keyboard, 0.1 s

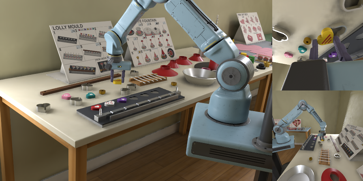R -73 458 1395, 0 100 0, 100 0 0, 38. Base. Camera 1303, 2 34 94, 100 -7 0

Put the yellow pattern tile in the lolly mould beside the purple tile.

> d14 f1 s18 e1 x8
